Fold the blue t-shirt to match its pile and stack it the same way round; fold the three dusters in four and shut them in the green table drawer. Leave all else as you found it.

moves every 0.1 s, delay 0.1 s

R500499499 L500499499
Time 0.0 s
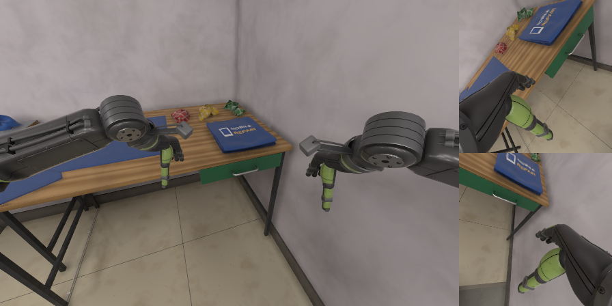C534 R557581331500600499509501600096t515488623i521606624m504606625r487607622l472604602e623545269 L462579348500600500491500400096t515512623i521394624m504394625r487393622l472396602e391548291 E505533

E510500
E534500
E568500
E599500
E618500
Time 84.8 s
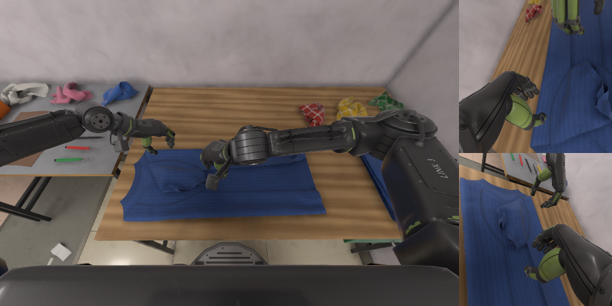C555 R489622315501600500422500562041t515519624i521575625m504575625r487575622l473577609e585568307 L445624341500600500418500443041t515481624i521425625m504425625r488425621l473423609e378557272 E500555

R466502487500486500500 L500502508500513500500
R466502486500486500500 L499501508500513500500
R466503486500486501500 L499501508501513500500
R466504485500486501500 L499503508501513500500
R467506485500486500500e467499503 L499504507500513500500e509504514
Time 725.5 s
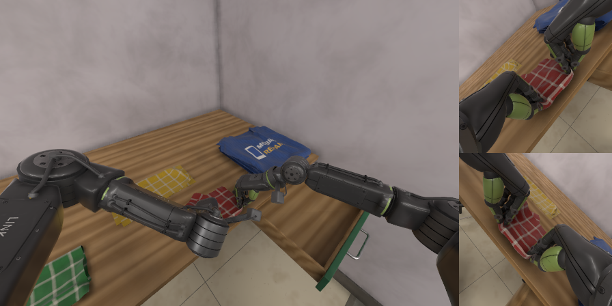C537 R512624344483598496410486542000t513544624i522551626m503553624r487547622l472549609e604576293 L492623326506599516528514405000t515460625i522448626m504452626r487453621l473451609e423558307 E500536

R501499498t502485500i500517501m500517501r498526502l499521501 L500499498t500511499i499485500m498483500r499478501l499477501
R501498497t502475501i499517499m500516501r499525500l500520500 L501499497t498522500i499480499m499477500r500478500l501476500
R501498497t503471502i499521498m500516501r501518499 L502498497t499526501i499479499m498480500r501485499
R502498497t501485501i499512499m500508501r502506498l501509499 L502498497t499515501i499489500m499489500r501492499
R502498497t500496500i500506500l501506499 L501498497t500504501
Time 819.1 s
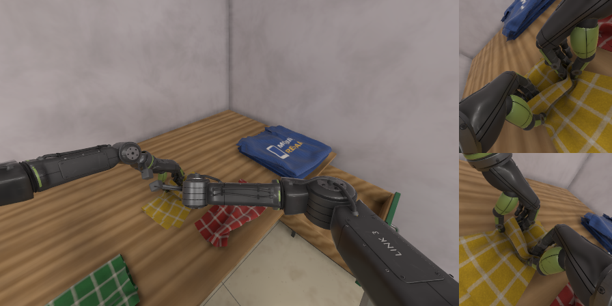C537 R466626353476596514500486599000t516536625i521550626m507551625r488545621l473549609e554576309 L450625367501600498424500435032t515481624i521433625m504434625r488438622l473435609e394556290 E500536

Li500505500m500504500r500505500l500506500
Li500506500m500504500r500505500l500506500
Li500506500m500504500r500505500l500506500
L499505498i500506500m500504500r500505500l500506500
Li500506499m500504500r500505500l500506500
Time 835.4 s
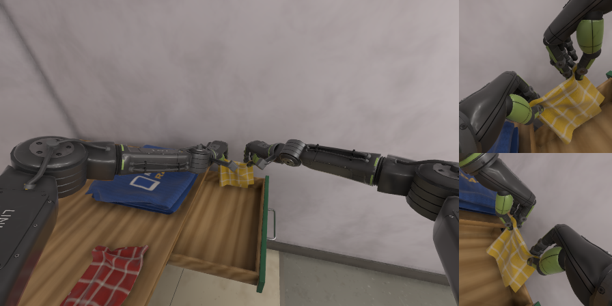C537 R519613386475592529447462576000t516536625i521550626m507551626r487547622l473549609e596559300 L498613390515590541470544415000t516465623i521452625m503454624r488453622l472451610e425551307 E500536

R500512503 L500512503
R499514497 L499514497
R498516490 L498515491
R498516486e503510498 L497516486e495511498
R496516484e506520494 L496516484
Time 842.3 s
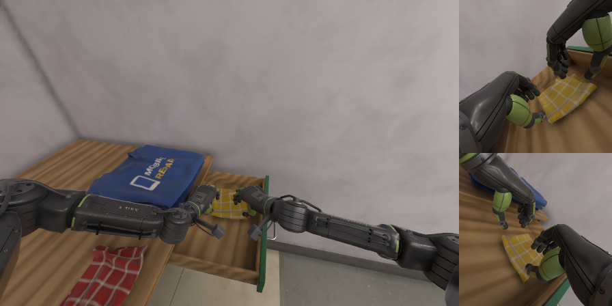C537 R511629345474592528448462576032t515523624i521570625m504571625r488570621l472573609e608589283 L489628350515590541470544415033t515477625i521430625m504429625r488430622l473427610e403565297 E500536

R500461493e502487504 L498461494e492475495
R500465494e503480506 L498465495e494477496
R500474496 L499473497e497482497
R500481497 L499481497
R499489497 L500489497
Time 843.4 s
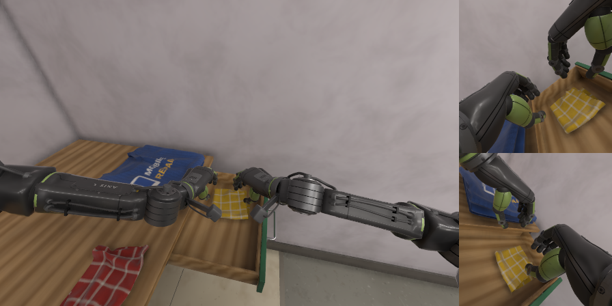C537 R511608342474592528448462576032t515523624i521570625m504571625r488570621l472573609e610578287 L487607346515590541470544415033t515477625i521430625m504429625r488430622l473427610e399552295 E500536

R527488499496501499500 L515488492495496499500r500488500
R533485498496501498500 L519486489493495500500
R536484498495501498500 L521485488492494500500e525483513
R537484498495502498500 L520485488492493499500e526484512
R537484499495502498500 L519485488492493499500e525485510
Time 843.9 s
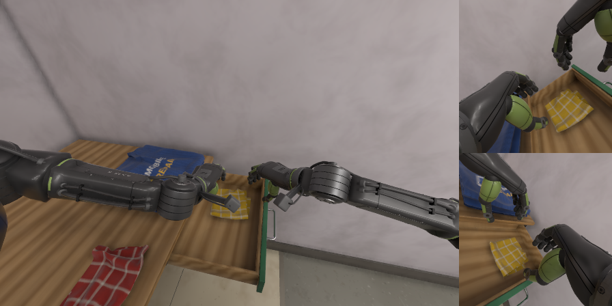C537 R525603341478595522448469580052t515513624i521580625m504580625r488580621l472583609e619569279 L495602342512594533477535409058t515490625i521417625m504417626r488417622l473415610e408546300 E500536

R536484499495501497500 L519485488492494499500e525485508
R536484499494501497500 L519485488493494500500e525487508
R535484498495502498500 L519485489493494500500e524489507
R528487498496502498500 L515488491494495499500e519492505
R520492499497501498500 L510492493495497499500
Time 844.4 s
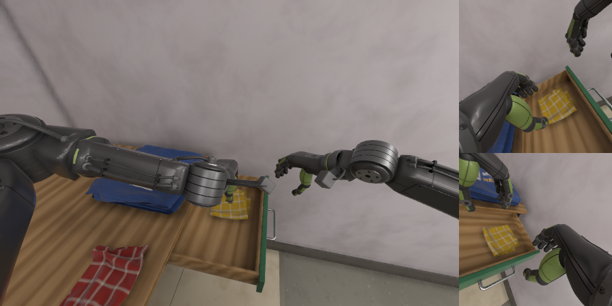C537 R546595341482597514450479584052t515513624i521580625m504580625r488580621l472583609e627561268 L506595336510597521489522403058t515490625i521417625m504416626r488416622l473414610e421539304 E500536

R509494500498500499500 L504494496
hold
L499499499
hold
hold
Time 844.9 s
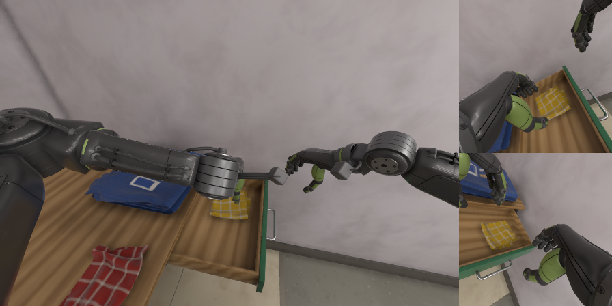C537 R551593341484598510450483585052t515513624i521580625m504580625r488580621l472583609e629560265 L508593334510598516492517402058t515490625i521417625m504416626r488416622l473414610e424538305 E500536

B500500503
B499500507
R499499499 B499501513
B499501519
B498501524
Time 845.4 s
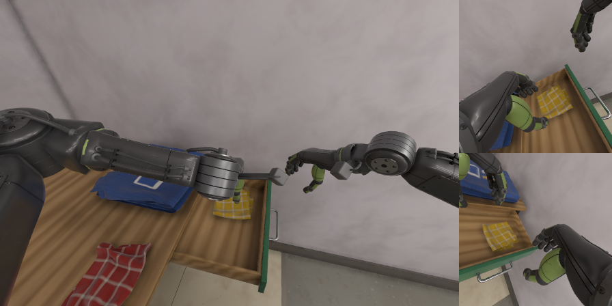C537 R551593341483598510450483585052t515513624i521580625m504580625r488580621l472583609e629560264 L508593334510598516491517402058t515490625i521417625m504416626r488416622l473414610e425538306 E500536

B497501529
B497501534
B497502540
B497502544
B496502549
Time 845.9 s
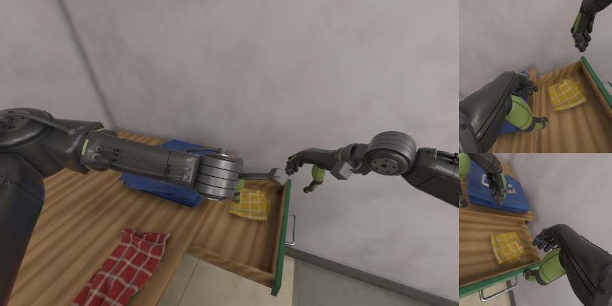C537 R551593341483598510450483585052t515513624i521580625m504580625r488580621l472583609e629560263 L508593334510598516491517402058t515490625i521417625m504416626r488416622l473414610e426538307 E500536

B496501554
B495501558
B494501562
B494502566
B494502569
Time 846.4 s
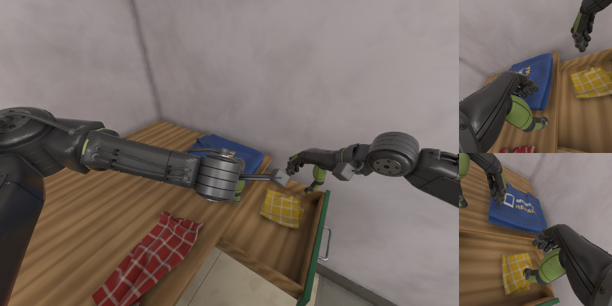C537 R552593340484598510450483585052t515513624i521580625m504580625r488580621l472583609e632560260 L509593332511598516492517402058t515490625i521417625m504416626r488416622l473414610e428537306 E500536

B494502571
B493502574
B494503578
B494504580
B494504582
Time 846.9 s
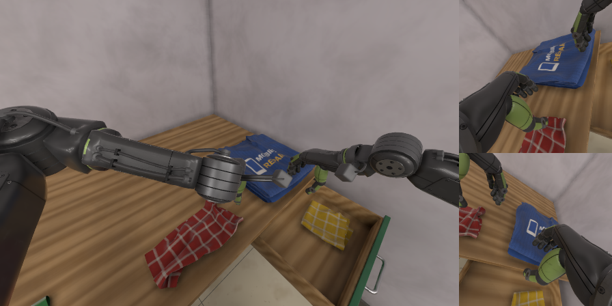C537 R553592339484598510450483585052t515513624i521580625m504580625r488580621l472583609e633560258 L510592332510598516491517402058t515490625i521417625m504416626r488416622l473414610e430537306 E500536

B493503583
B493503585
B493503586
B493503586
B493503587
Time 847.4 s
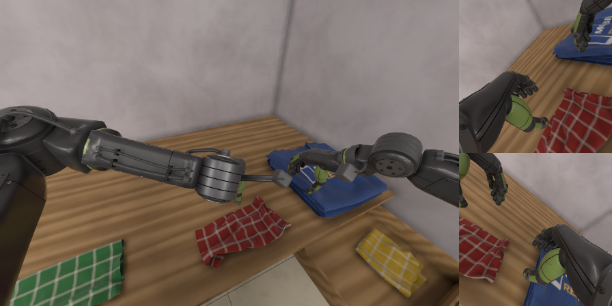C537 R552592339484598510450483585052t515513624i521580625m504580625r488580621l472583609e633560258 L510592332510598516491517402058t515490625i521417625m504416626r488416622l473414610e430537306 E500536

B493503587
B492503586
B492503585
B493503585
B494503584
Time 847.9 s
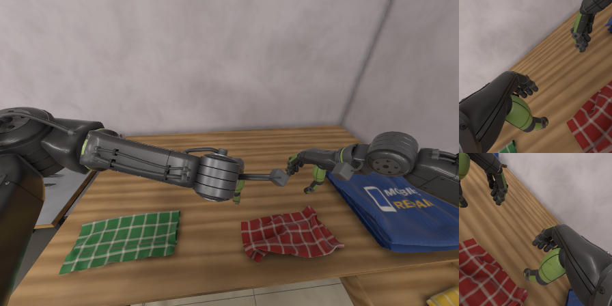C537 R551592341484598511450482585052t515513624i521580625m504580625r488580621l472583609e630560261 L508592333510598517491518402058t515490625i521417625m504416626r488416622l473414610e427537308 E500536

B495503582
B495503580
B494503578
B493503576
B493503572
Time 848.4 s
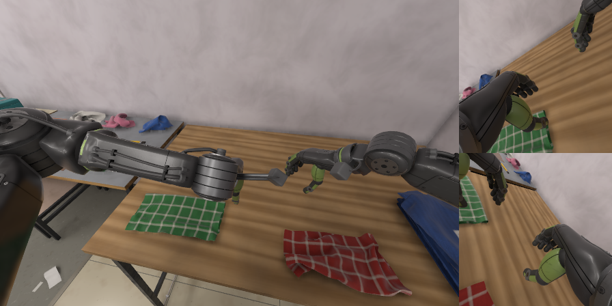C537 R550594339483598510450483585052t515513624i521580625m504580625r488580621l472583609e627560259 L507593332510598516491517402058t515490625i521417625m504416626r488416622l473414610e424537304 E500536

B494503568
R498499498 B495503564
B496502560
B496502556
B496502552
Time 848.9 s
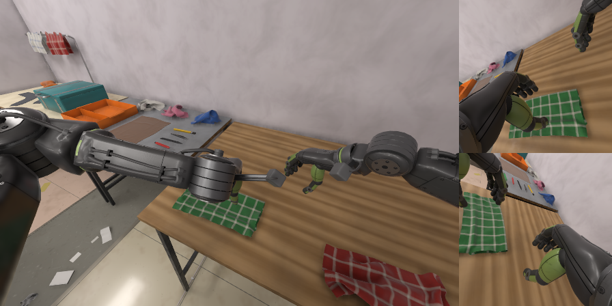C537 R549593339484598510450483585052t515513624i521580625m504580625r488580621l472583609e628560261 L507593332510598516491517402058t515490625i521417625m504416626r488416622l473414610e423537304 E500536

B496502548
B497501543
B498501538
B499500533
B499500528
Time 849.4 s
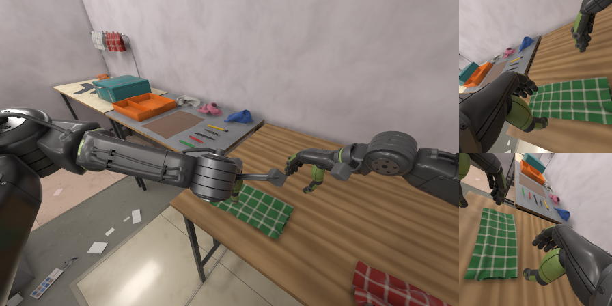C537 R550592340484598511450483585052t515513624i521580625m504580625r488580621l472583609e628560263 L508592333510598517492517402058t515490625i521417625m504416626r488416622l473414610e424537305 E500536

B499500523
B498501518
B499501513
B499501507
hold
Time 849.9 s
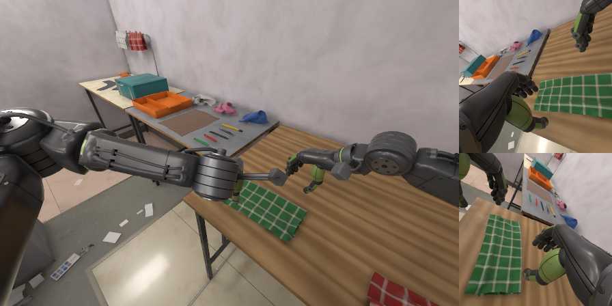C537 R551592341484598510450483585052t515513624i521580625m504580625r488580621l472583609e628560265 L508593333510598517492517402058t515490625i521417625m504416626r488416622l473414610e424538305 E500536

hold
hold
R499501503500497500500 L501502500499497500500
R499503507500494500500 L503506502499493500500
R499507512500491500500 L506510504498488500500
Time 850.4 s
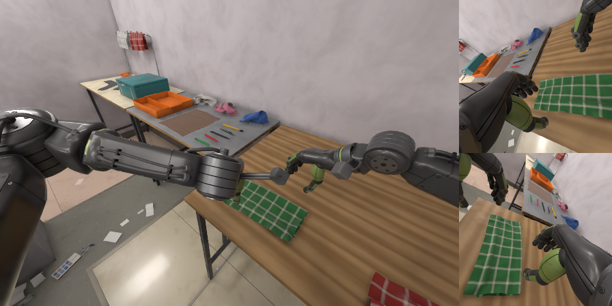C537 R551593342483598510448483583052t515513624i521580625m504580625r488580621l472583609e628560265 L509593334510598516495516402058t515490625i521417625m504416626r488416622l473414610e425538305 E500536

R499509515500488500500 L508512505497485500500
R499510516499486500500 L510514506497484501500
R499510516500486500500 L510514506497483501500
R499510515500487500500 L509515506497483500500
R499510514500487500500 L509515506497484500500e530509503
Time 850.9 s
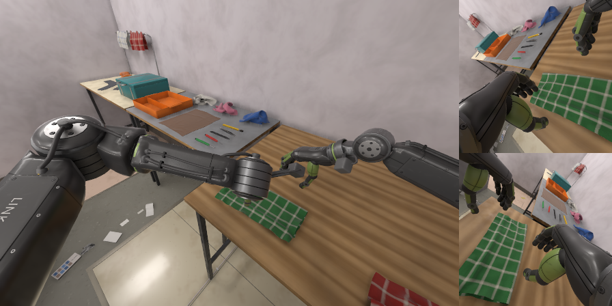C537 R551599350481598505430483569052t515513624i521580625m504580625r488580621l472583609e625563271 L514601337505599512523511403058t515490625i521417625m504416626r488416622l473414610e439542309 E500536

R499511514500486499500 L509515507496484501500
R499511515500486499500 L510515508496483500500
R499511514500486499500 L510516507497483500500e527522501
R499512513500486499500 L510516508497484500500e527528500
R499512513500486499500 L510517508497484499500e526524498
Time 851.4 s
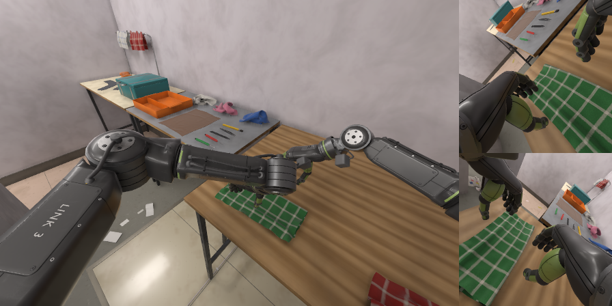C537 R550606358481598499414485549052t515513624i521580625m504580625r488580621l472583609e617568281 L519610341501600506551505414058t515490625i521417625m504416626r488416622l473414610e454550310 E500536

R499512512500486499500 L510517508497484499500
R499510509500488499500 L508513506497487499500
R499506506500492499500 L505509504498491500500
R498502502500496499500 L502505501
hold
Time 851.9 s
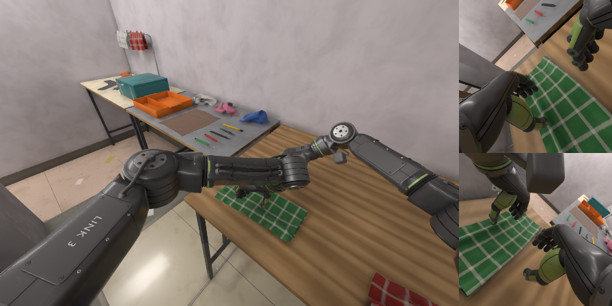C537 R550611363483598494406486531052t515513624i521580625m504580625r488580621l472583609e608571290 L524618344501600501570500428058t515490625i521417625m504416626r488416622l473414610e465559308 E500536

hold
L499498499500500499500
hold
hold
hold
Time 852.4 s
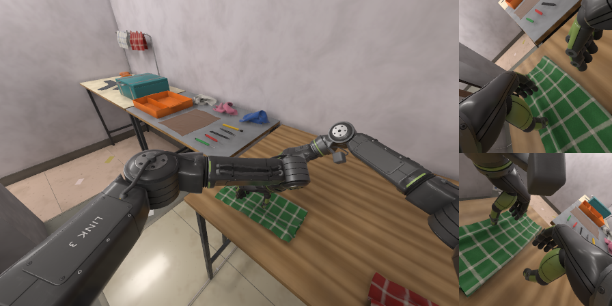C537 R550611363484598494406486531052t515513624i521580625m504580625r488580621l472583609e607571290 L524618344502600501570500428058t515490625i521417625m504416626r488416622l473414610e466559308 E500536

R499499499
L498499499
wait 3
L502509498500499500500e506511498
L504518496500498500500e510520497
Re499498501 L503517496e507519497
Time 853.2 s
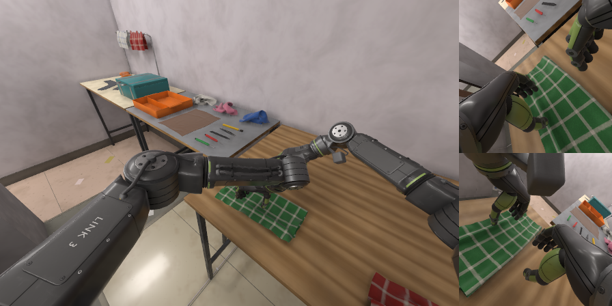C537 R550611363484598494406486531052t515513624i521580625m504580625r488580621l472583609e607571290 L524619344502600501570500429058t515490625i521417625m504416626r488416622l473414610e466560308 E500536

R499498499 L500510498
L498504500
hold
L499499499
hold
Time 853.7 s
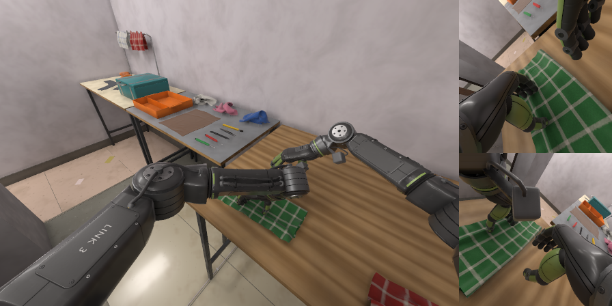C537 R550612363484598494406486531052t515513624i521580625m504580625r488580621l472583609e607570290 L525625344501600501571500430058t515490625i521417625m504416626r488416622l473414610e467566307 E500536

hold
L499502499
L499505499
L499505499
L499504499
L499504499500500500500
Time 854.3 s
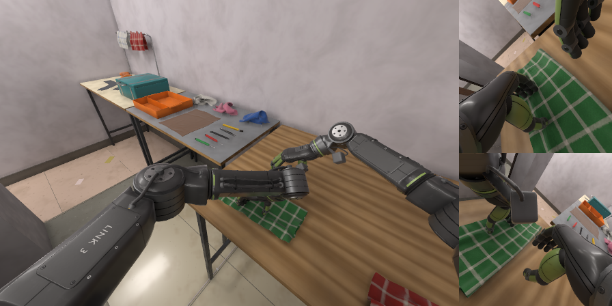C537 R550612363484598494406486531052t515513624i521580625m504580625r488580621l472583609e607571291 L525626344501600501571500430058t514490625i521417625m504417625r488416622l473414610e468567307 E500536

hold
L499503499
Lt501499499
hold
Lt502499500
Lm501499501
Lt501498501
hold
Lt502498500
Lt501494500i500505500m500504500r500505500l500503500
Lt501495500m500505500
Lt500495500i500505500r500505500l500503499
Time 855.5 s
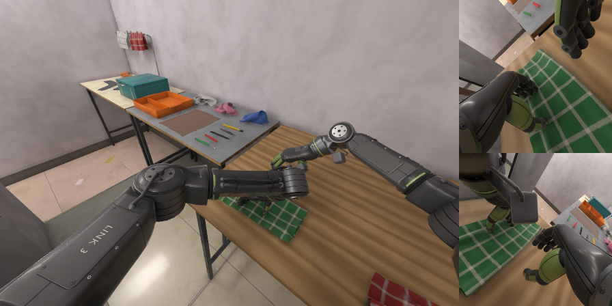C537 R550612363484598494406486531052t515513624i521580625m504580625r488580621l472583609e607571291 L525626344501600501571500430057t515489624i521418625m504417625r488417622l473415610e468567307 E500536

L499502498t500495500i500505500m500505500r500505500l500503499
Li500505500m500505500r500506500l500504500
L499503498t500495500i500505500r500506499l500506500
Lt500495500i500505500m500504500r500506499l500506500
Li500505500m500504500r500506500l500505500
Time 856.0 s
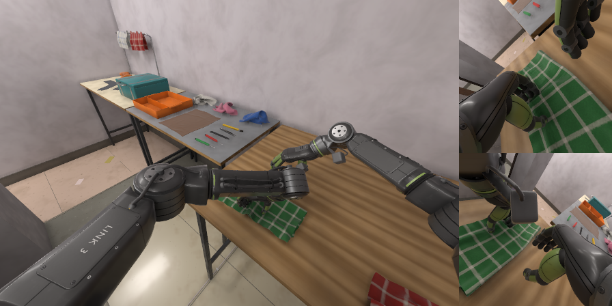C537 R550612363484598494406486531052t515513624i521580625m504580625r488580621l472583609e607571291 L525626344502600501571500430046t515486624i521425625m504425625r488427622l473422609e468567307 E500536

Lt500495500i500505500m500504500l500505500
Lt501494500i500505500m500504500r500504500l500505500
L498503499i500505500m500504501r500505500l500505500
Lt501494500i500505500m500504501r500505500l500505500
Lt500493500i500505500m500505500r500505500l500505500
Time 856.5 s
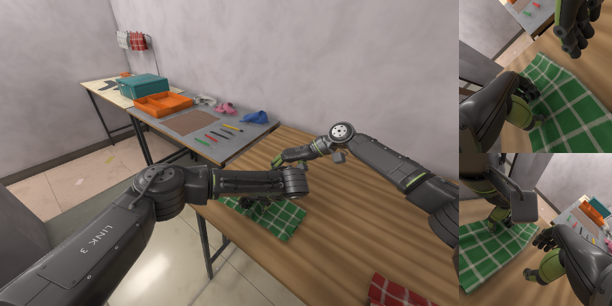C537 R550612363484598494406486531052t515513624i521580625m504580625r488580621l472583609e607571291 L525626344502600501571500430037t515483625i521431625m504431625r488434622l473431609e468567307 E500536

Lt500493500i500505500m500505500r500505500l500505500
L499502498t500493500i500506500m500505500r500505500l500505500
Lt500492500i500506500m500505500r500505500l500505500
L498503499t500492500i500506500m500505500r500505500l500505500
Lt500492499i500506499m500505500r500505500l500505500
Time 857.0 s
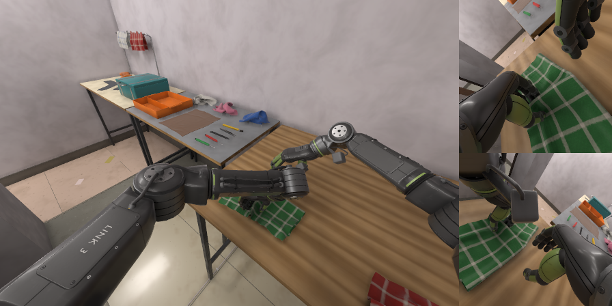C537 R550612363484598494406486531052t515513624i521580625m504580625r488580621l472583609e607571291 L525626344502600501571500430022t515476625i521439626m504438625r488443622l472439609e468567307 E500536

Lt500491499i500507499m500505500r500505500l500505500
Lt501492499i500506500m500505500r500505500l500505500
Lt501493500i500505500m500505500r500505500l500505500
Lt501494500i500505500m500505500r500504500l500505500
Li500506499m500505500l500504500
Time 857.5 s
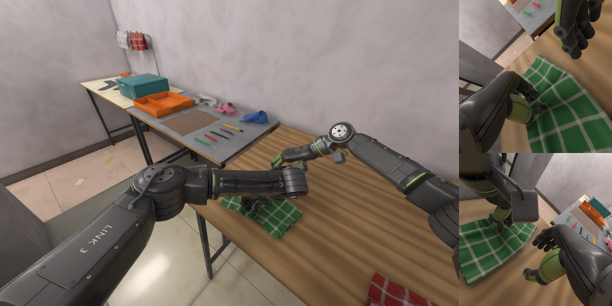C537 R550612363484598494406486531052t515513624i521580625m504580625r488580621l472583609e607571291 L525626344502600501571500430006t515467625i521447626m504446625r488450622l472447609e468567307 E500536

Lt500498500m500505500
Lt501489497i499506498m500502499
L499503498t503472489i498513494m500506496
Lt505458480i497520490m501510494
Lt506455476i496523488m501512494
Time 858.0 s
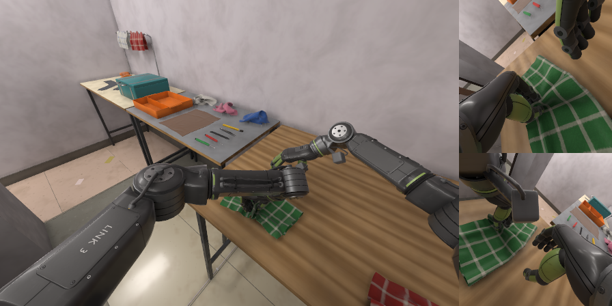C537 R550612363484598494406486531052t515513624i521580625m504580625r488580621l472583609e607571291 L525626344502600501571500430001t515466625i522451625m504450625r488453622l472451609e468567307 E500536

hold
hold
Lm500513493
hold
hold
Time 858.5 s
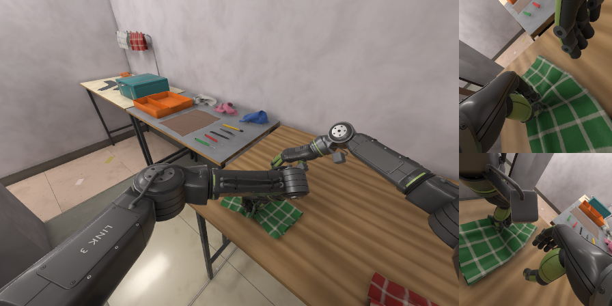C537 R550612363484598494406486531052t515513624i521580625m504580625r488580621l472583609e607571291 L525626344502600501571500430000t515464625i522450626m504450626r488453622l472451609e468567307 E500536

Lt506457476i496525487
L498503499
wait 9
Rt500504500i500499500r500498500l500497500 L498503499501502500500
R498499499500501499500t500511499i500495500m500498500 L498502498503505500500
R497499499500502498500t500505500i500498500m500499500 L498502498504509500500e492504502
R496499499501503498500t501510499i500495500m500496500 L498502498505512500500e489509502
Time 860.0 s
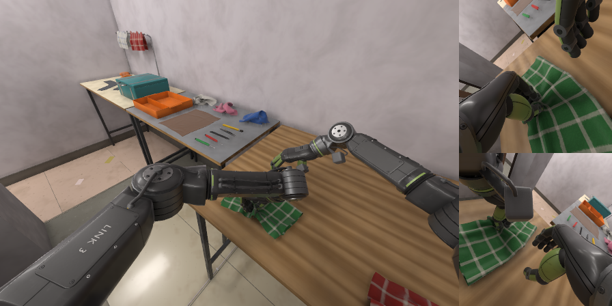C537 R550612363484599494406486531047t515518624i521578625m504580625r488579621l472581609e607570291 L525626344502600503569501427000t515463625i522450626m502452625r488453622l472451609e466567308 E500536

R495500499501504499500t500496501i500501500m500498500 L498501498506513500500e486514501
R495500498500504499500i500501500 L498501498506513500500e486515500
R494501497500503498500 L498500498506513500500
R493500497500503498500t500497500 L498500497506513499500e486508501
R492501497500503498500 L498500497507513499500t505456475m503511494e485512500
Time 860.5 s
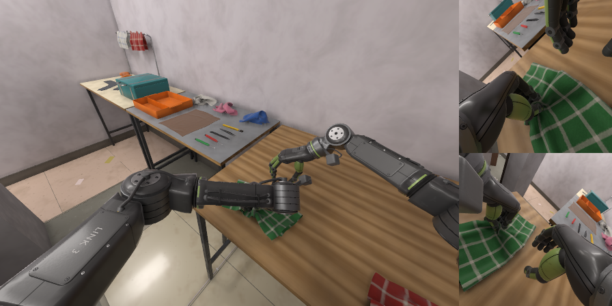C537 R548613362487599496408489537045t515518625i521577625m504577625r488578621l472580609e609570290 L525626344504599513551509414000t516463625i522449626m502453624r488453622l472451609e459572308 E500536

R492501497500503498500 L498500498507513499500
R492501497501504498500 L498500498506513500500
R491501497501504498500 L498500498506513500500i496526486
R490502495500506497500 L498501498506513499500
R487503494500509496500 L498501499505513498500
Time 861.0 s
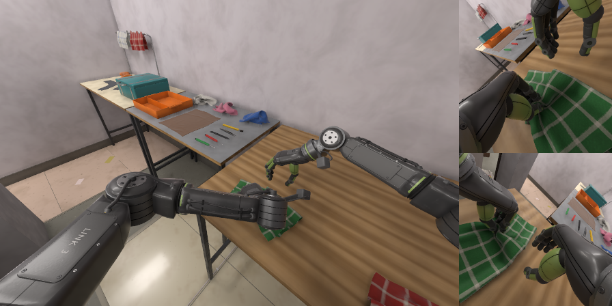C537 R544614361490599497410492543046t515516624i521577625m504577625r488578621l472580609e609569289 L525625343510597523530519406000t516462625i522449626m504452625r488453622l472451609e450574309 E500536

R485505492500511495500 L498501499505513498500
R483506490500512495500 L498501499505513498500e483498500
R485506491501510496500 L498501498504511498500
R489504493501507498500 L498501498502508499500
R494502496500504499500 L498501499
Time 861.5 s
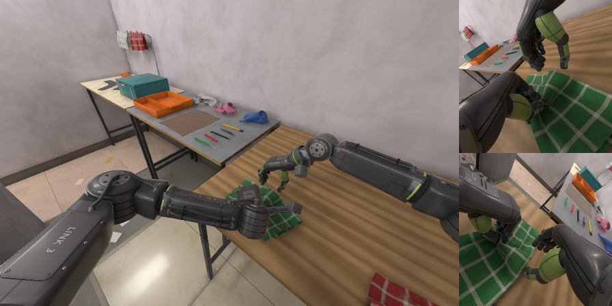C537 R537617358498600499419499559046t515516624i521577625m504577625r488578621l472580609e610567289 L525625343519594528509527404000t516462625i522448626m504452625r488453622l472451609e442573309 E500536

R497500498 L498501499501502500500
hold
L499501499500500500500
hold
R500498499
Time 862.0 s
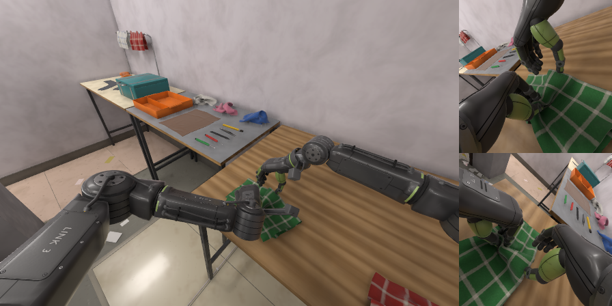C537 R536617357499600499421500561046t515516624i521577625m504577625r488578621l472580609e610567289 L525625343520594528506528404000t516462625i522448626m504452625r488453622l472451609e440573309 E500536

R500497499 L499501499502498501500
R500495500500499501500 L499501499504496503500
R500494500500498501500 L500501498506494505500
R500493500499498501500 L500502498507492506500e524502500
R500493500499498501500 L500502498508490506500
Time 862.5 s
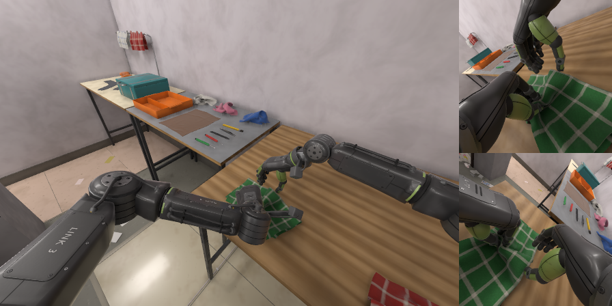C537 R536616357498600498420499560046t515516624i521577625m504577625r488578621l472580609e610567289 L525625344515593534510533406000t516462625i522448626m504452625r488453622l472451609e444573309 E500536

R500494500499498502500 L500502498508490506500
R500496500500498501500 L501502498507490506500e524511496
L501502499505489506500e524519493
R499499500500499500500 L500502499503487505500e523522491
R499499500500500500500 L500502500501486504500e522520490
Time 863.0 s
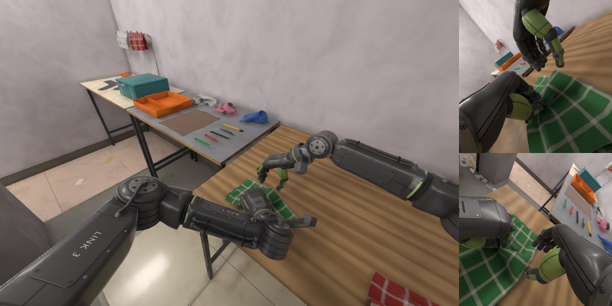C537 R536614357496600497418498558046t515516624i521577625m504577625r488578621l472580609e610567290 L525624344498589546522545414000t516461625i522448626m504451625r488453622l472451609e456577308 E500536

L500502500499486504500e522518490
R499500499e501498499 L500502500498486503500
R499500499501501500500e501497499 L500502500499486503500e525496495
R499500499 L500502500499487503500e528477499
L500502500499489503500t505458476e525476499
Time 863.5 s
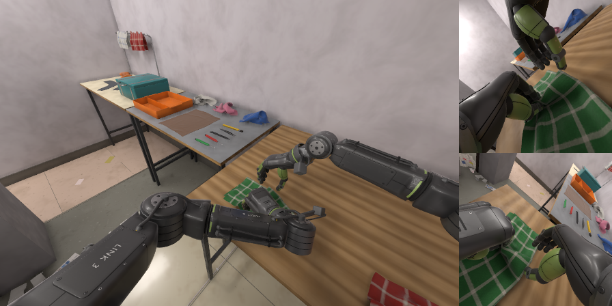C537 R536614358496600498419498558046t515516624i521577625m504577625r488578621l472580609e610566290 L525625344482589543540546421000t516461625i522448626m504451626r488453622l472451609e468583304 E500536

R499500499 L499502500499492502500e519485497
R499500499500500499500 L499501499499495501500
hold
hold
hold
